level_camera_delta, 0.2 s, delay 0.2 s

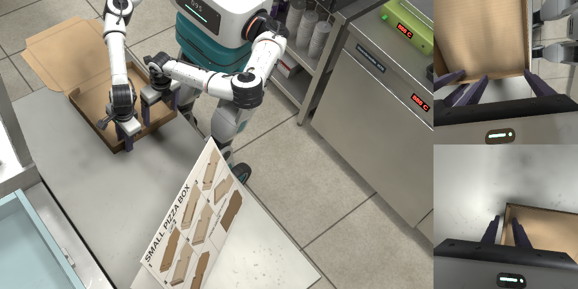R -156 1528 964, 0 100 0, -65 0 76, 36. L -46 1490 1061, 0 100 0, 76 0 65, 103. Base. Camera 2417, 8 84 54, 100 -10 0

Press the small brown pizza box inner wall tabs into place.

R498481499500500500500 L501505500500500500500 B500500500
